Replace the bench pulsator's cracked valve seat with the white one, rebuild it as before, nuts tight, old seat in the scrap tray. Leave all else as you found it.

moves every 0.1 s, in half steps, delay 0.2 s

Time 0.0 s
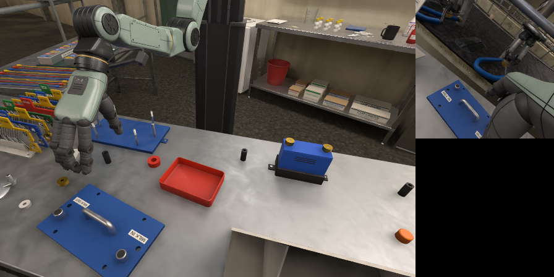C538 R441579344500600500478500403115t519487648i527625649m505626650r484626645e481541449

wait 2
Ri501500500m501500500r500488501
Ri502500500m502500500r500451492
Ri503500500m502500500r502430465
Rm502500500r503439437
Rr504471444
hold
Rr500500491
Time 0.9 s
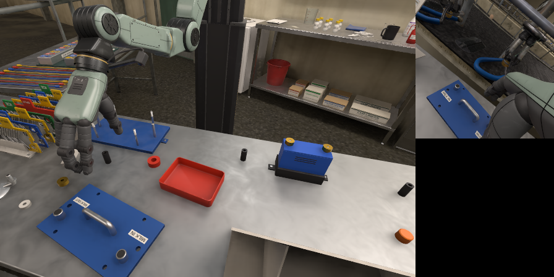C538 R441579344500600500477500403115t519487647i530625649m508626650r487550598e481541449

Ri500499500
R514498504t500504501i500494501m500496500
R537496510t500507501i500491501m500493500
R565496516t500510501i500489500m500490500
R588494520t500510500i500489500m500489500
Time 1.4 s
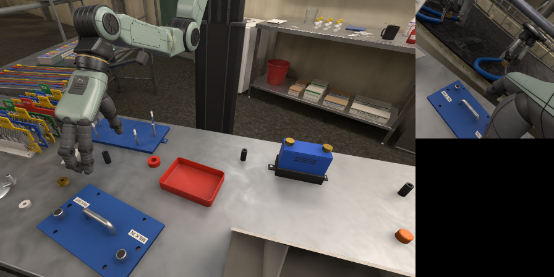C538 R443578345500600500478500403114t520489648i530621650m508624650r487548580e483543451

R597492523500502500500t500510500i500490500m500489500
R599492524t500511500i501490500m500489500
R600492523t500511500i501489500m500489500
R600492523t500511500i500489500m500489500
R600492523502500499500t500511500i500489500m500489500
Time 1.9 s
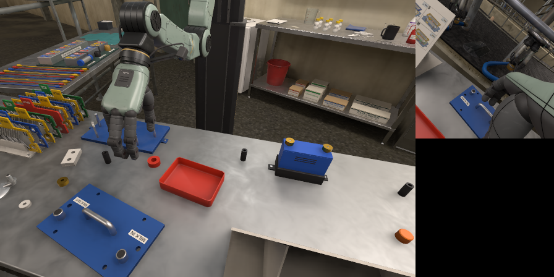C538 R470576352499600499476499403077t520507649i531602650m508605650r487548580e495550459

R600492523t500510500i500489500m500489500
R600494526t500510500i500495500m500490500
R599494524502502499500t500508500i500496500m500495500
R599492524t500502500m500496500
R600492523t500498500i500499500m501500500
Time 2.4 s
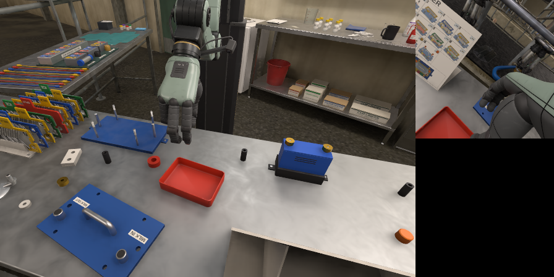C538 R498574359500600500475499403048t520522649i531589650m508589650r487548580e506555466

R600492523t500505499i500496499m500496499r500500498
R600492523t500501500i500499500m500499500r500500499
R599492524t500506499i500497499m500497499
R599492524t500499500i500502500m500501500r500500501
R600492523502502499500
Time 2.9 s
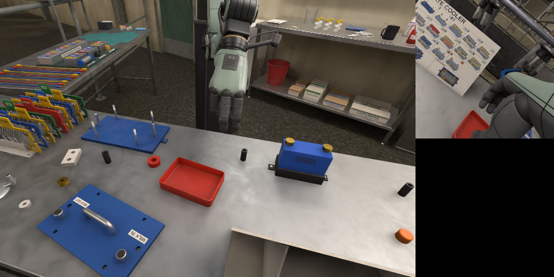C538 R523572365500600500475500403042t520525648i531586650m508587649r487548579e515556470

R600492523
R599492524
R597492523
R586492519
R568494516500500500500
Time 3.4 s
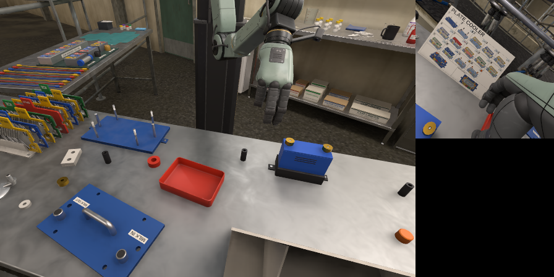C538 R550570372500600500474500403044t520524648i531587650m508587649r487548580e524555470

R540498511
R517498504
hold
hold
hold
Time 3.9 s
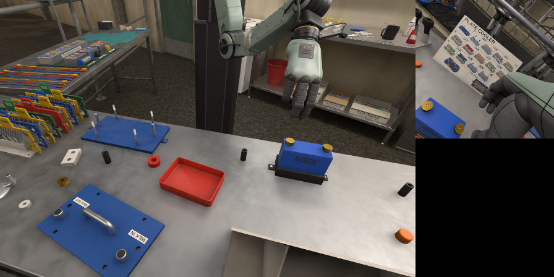C538 R563569375499600500474500403044t520524648i531587650m508587649r487548580e529554470

R500506500
R500520500e498518501
R500536500e498536501
R499544498e500544500
R499540498e500542500
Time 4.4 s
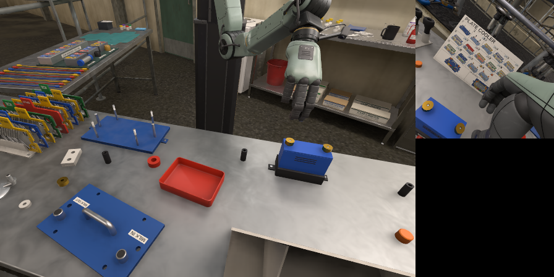C538 R563572375500600500474500403044t520524648i531588650m508587649r487548580e528558470

R500528500e500536497
hold
hold
R500500500
hold
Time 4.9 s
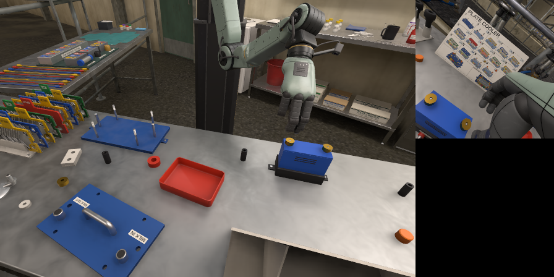C538 R563579375500600500474500403044t520524648i531588650m508587649r487548580e529564470

hold
R500508500500514500500
R503516500500528500500
R504520499500534500500
R506520498500534500500
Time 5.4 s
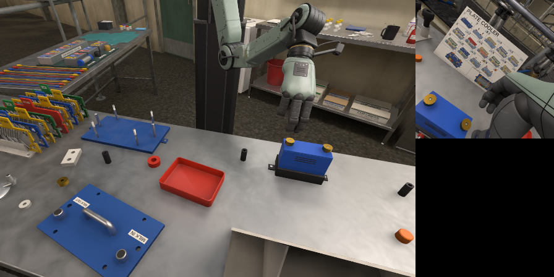C538 R563581375500600500464500407044t520524648i531588650m508587649r487548580e530564469

R506518498500532500500
R504518499500532500500
R503518500500532500500
R503518497500532500500
R503520497500532500500
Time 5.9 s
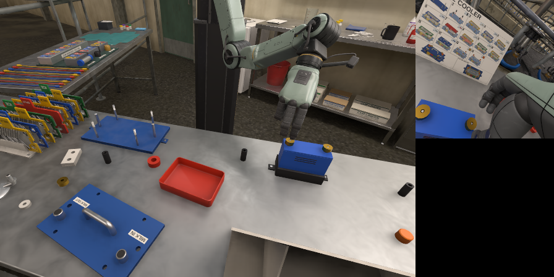C538 R564586374500600500439500421044t520524648i531588650m508587649r487548580e535562466

R504518499500530500500
R503510500500520500500
hold
hold
R500508500t500501500m500499500
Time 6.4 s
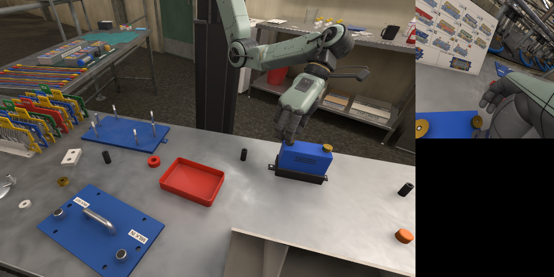C538 R565590374500600500421500438044t520524648i531588650m508587649r487548580e538559463

R500520500t500504500i500496500m500496500
R500524500
R500522500t500504500m500496500
R500516500500498500500t500503500i500496500m500496500
R500510500t500503500m500496500
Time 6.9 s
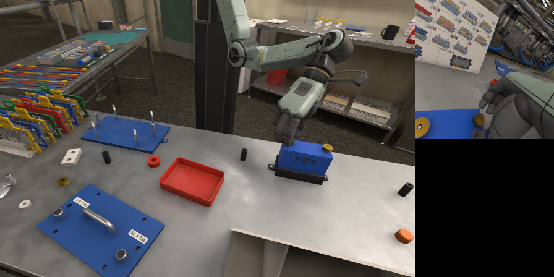C538 R565594374500600500422500438037t520528648i531584650m508584649r487548580e538560464

Rt500503500i500496500m500496500
Rt500503500i500496500m500496500
Rt500503500m500496500
Rt500503500i500496500m500496500
Rt500504500i500496500m500496500
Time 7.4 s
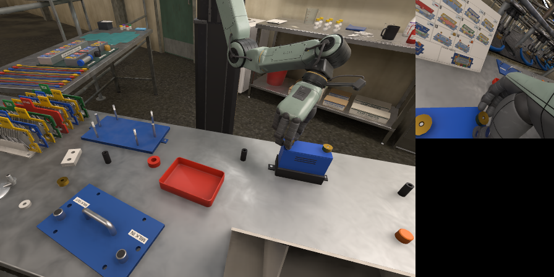C538 R565596374500600500422500437027t520532648i531578650m508577649r487548580e537560464

Ri500496500m500496500
Rt499504500i500496500m500501500
Rt499504500i500496500m500501500
Rt499501500i500501500
R500502500500494500500t501508498i499496499m500495499r500500499
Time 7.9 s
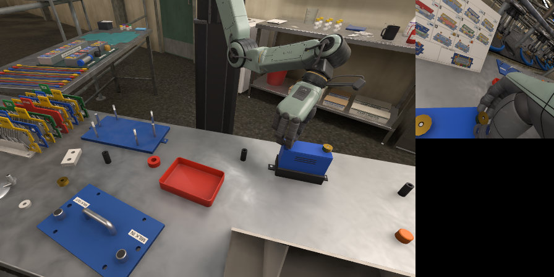C538 R565596374500600500422500437019t520536649i531574650m508575650r487548580e537560464

R500502500500466500500t501515495i498493497m500491497r500500496
R498502501500436500500t501514496
R498502501500422500500t501515495i499492497r500500496
R498500501500422500500t501518494i499490497m499490496r500500497
R500500500500424500500t501521493i498489497m499489496r500500497
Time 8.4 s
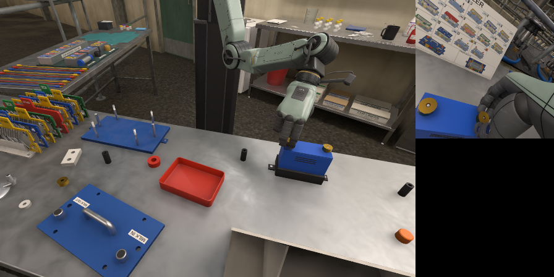C538 R565596374500600501453500412016t521538648i531573649m508574649r487548576e530564471

R500500500499426498500t501521492m499489495r500500497
R500500500499428498500i498489496r500501497
R500500500499432498500r500501497
R500500500499442498500
R500500500500468500500t502522493r500501497
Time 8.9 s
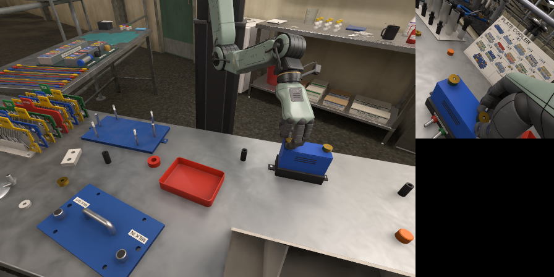C538 R565596374500600500525500403015t520539647i531572649m507573649r487549571e521568476

R500500500502490499500
hold
Rr499502499
Rt501514496i499493498m500493498r500501499
Rt500503499i500498499m500498499r500500501
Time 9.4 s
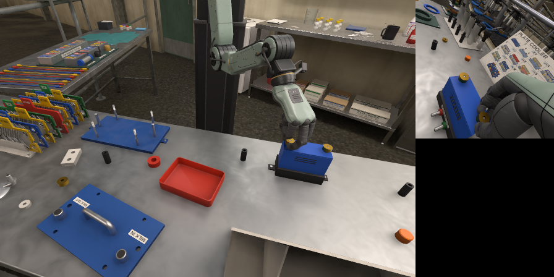C538 R565596374500600500534500406018t520537648i531573649m507574649r487551568e520568475

Rt500499500i500501500m500501500r501499501
hold
Ri500501500m500501500
Rt500499500i500501500
Rt500497500i500504500m500504500
Rt500492500i500508500m500508500r500499504
Rt500491500m501510500r499499506
Rt500491500m501505500r500498508
Rt500494501r500499506
Rt500500501i499502501r500499505
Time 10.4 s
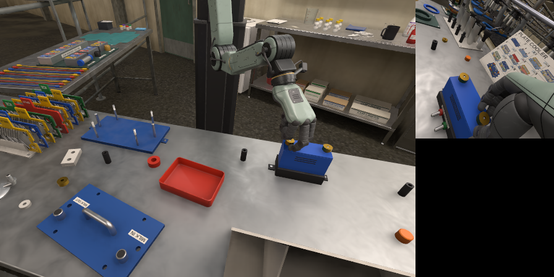C538 R565596374500600501534500406034t519529648i531581649m508583649r487549573e520568475

Rt500503501
hold
R496500493t500502500
R490498472
R487498456
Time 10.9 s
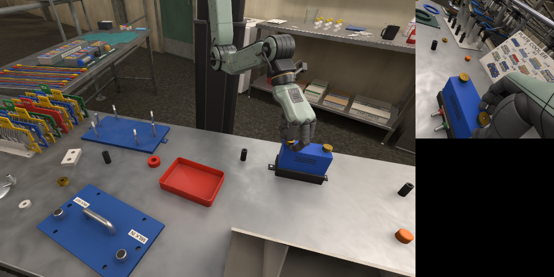C538 R565596374500600500534500406036t519528649i530583650m508583649r487548579e520568475

R497498453
R512498458
R531498471t502506499
R543498490t504506499
R544498515t506506500
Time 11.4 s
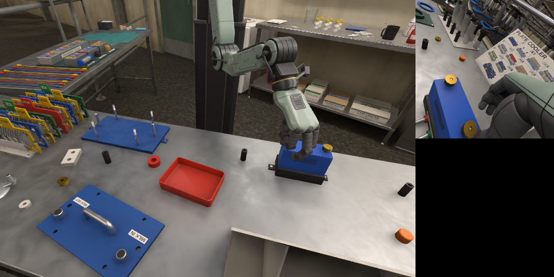C538 R564596363500600501534501406039t516525649i530583650m508583649r487548579e523564466

R532500535t507501500
R509502545t506497501
R486502543t504494501
R469502529500500500500t501492502
R459502511t498491502
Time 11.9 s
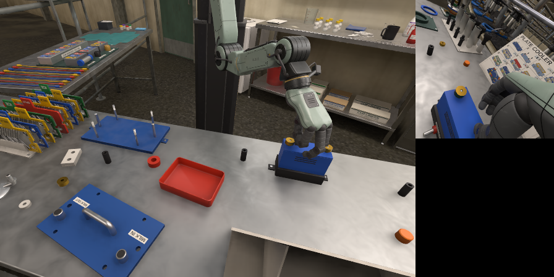C538 R571595369500600500534500406028t523536647i530584650m508583649r487548579e523566471

R463502490t495493501
R473502471t493497500
R491500461t493501499
R511500460t494505499
R531498469t498508499
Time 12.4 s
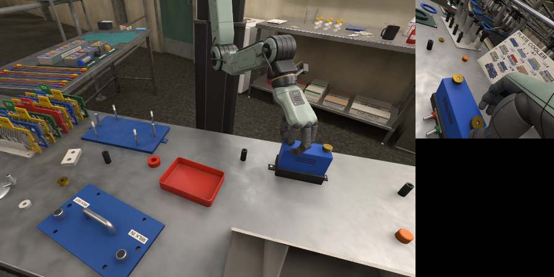C538 R563595366500600501534500406044t519521650i530584650m508583649r487548579e521566470

R542498488t501509499
R543498514t506509499
R532500535t509504500
R510502546t509498501
R488504544t506493502
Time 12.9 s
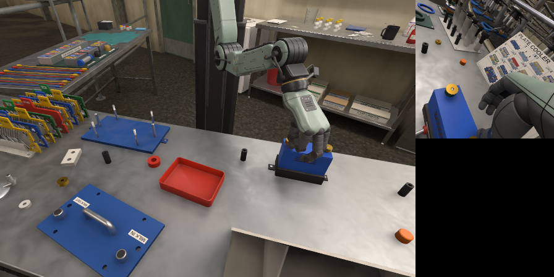C538 R571595364500600500534500406028t514536647i530584650m508583649r487548579e524564467

R468504530t502490502
R459502511t499490502
R463500490t496492502
R473500471t494496501
R491500461t493500500
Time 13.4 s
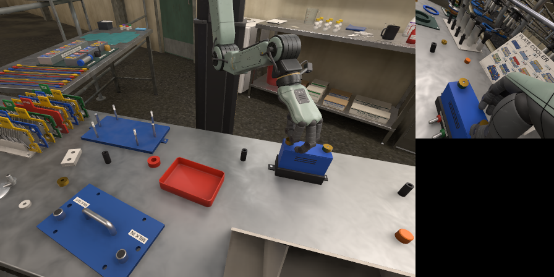C538 R566595371500600500534500406037t526527649i530584650m508583649r487548579e521567473

R511500460t494505499
R531498469t497508499
R542498488t502510499
R543498514t506510499
R532500535t510506500
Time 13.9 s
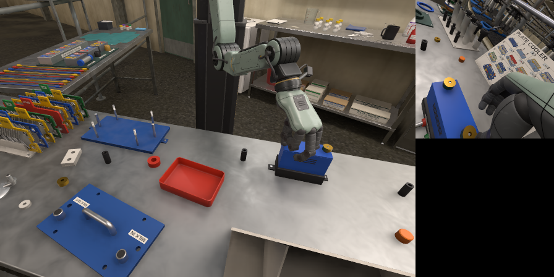C538 R567595362500600501534501406037t510527648i530584650m508583649r487548579e523564465

R510502546t510498501
R488504544t507493502
R469504529t503490502
R459504511t499490501
R463502490t496492501
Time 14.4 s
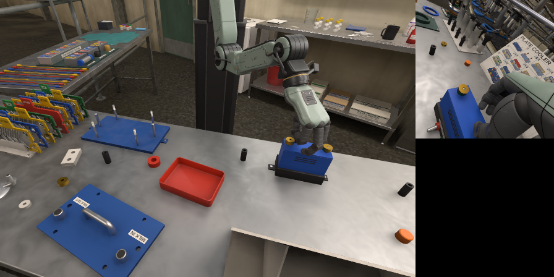C538 R570595371500600500534500406028t525536648i530584650m508583649r487548579e522566472

R473500471t493495500
R491498461t492500500
R511500460t493505499
R531498469t497509499
R542498488t501510499
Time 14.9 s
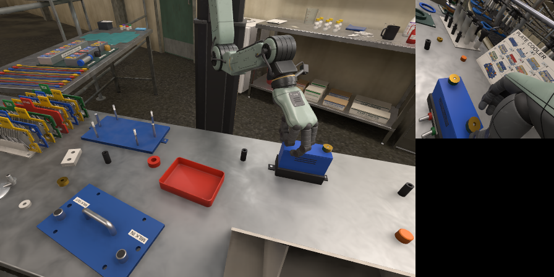C538 R564595364500600501534501406044t516520649i530584650m508583649r487548579e522565468

R543498514t506510500
R532500535t510505500
R510502546t510498501
R488504544t507493502
R468504530t503490502
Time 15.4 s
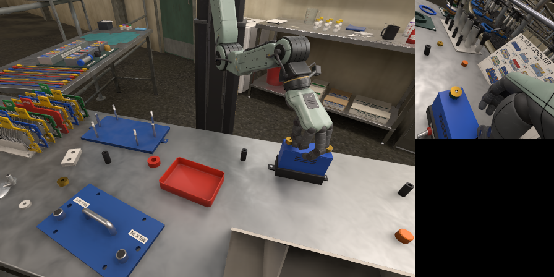C538 R572594366500600500534500406026t518539647i530584650m508583649r487548579e524565469

R459504511t499489502
R464502488t496491501
R473500471t493496501
R491498461t494500500
R512500461t496504500
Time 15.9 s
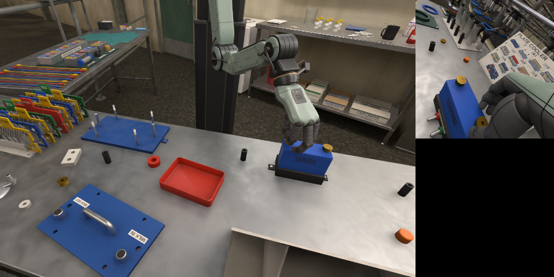C538 R564595369500600500534500406041t523523649i530584650m508583649r487548579e521566471

R531500471t500506499
R542500491t502506499
R541500515t505505500
R531500537t506500500
R507500546t505497501
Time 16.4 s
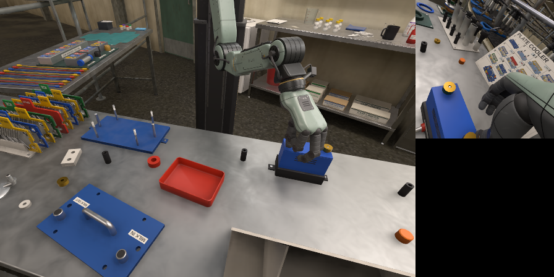C538 R569595362500600500534500406033t515532648i530584650m508583649r487548579e524564466

R484502543t502494501
R468502527t500495501
R462502508
R466500487t497498500
R476500471
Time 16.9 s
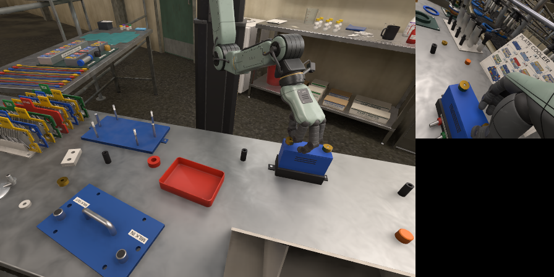C538 R567595371500600500534500406037t523527649i530584650m508583649r487548579e521567473

R493500461t498502500
R512500461t499505500
R531498471t501506499
R542500491t503506499
R540500516
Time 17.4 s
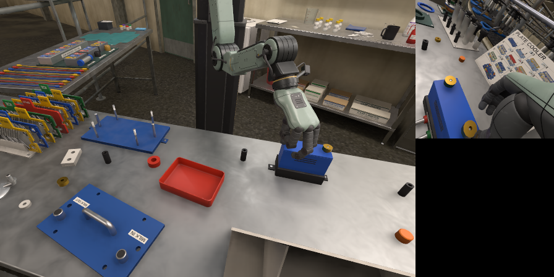C538 R564595363500600501534500406038t516527649i530584650m508583649r487548579e523564466

R530500535t504499501
R506500545t503495501
R485502544t501493501
R466502537t499494501
R459502526t498495501
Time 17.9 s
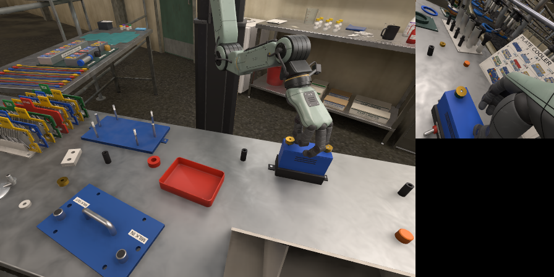C538 R570594370500600500534500406033t522531648i530584650m508583649r487548579e523566471

R476502515t498498500
Rt499501500
hold
hold
Rt499503500i500497500m500499501
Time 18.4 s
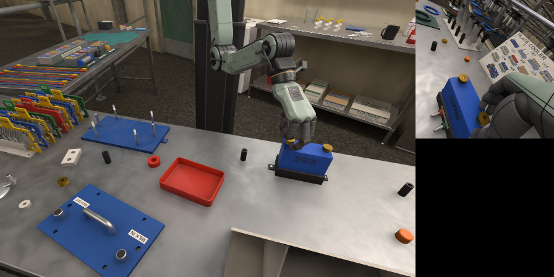C538 R565595374500600500534500406037t520528649i530584650m508583649r487548579e520568475

R497498500t499506500i500494500m500496501
hold
Rt500506500i500494500m500494500
Rt500505500i500494500m500494500
Rt500505500i500494500m500494500
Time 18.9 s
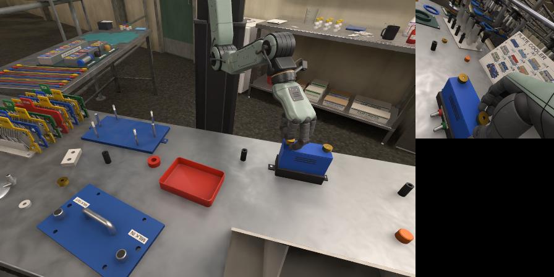C538 R565594374500600500534500406026t519534649i530578650m508580650r487548579e520568475

Rt500502500i500498500m500494500
Rt500500499m500494499
Rt501506498i500495498m500497498
Rt501512497i499492498m500496498r500501497
Rt501516496i499491497m500495497r500500496
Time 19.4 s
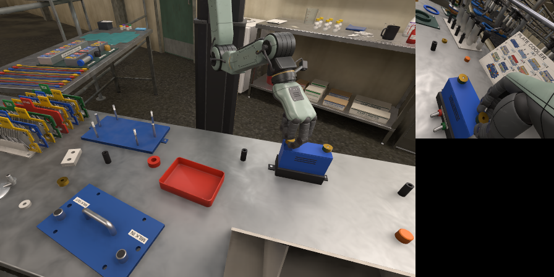C538 R565594374500600500534500406019t519536649i531575651m508573651r487548579e520568475

Rt501513497
R500500500i499492498r500500497
Rr500500497
Rr500500497
Rr500501497
